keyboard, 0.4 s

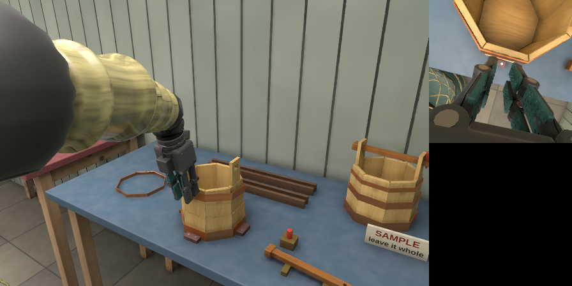R -84 401 686, 13 97 19, 83 -1 -55, 21. Camera 563, -1 37 93, 100 3 0

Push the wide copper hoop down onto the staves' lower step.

> d2 f10 w3
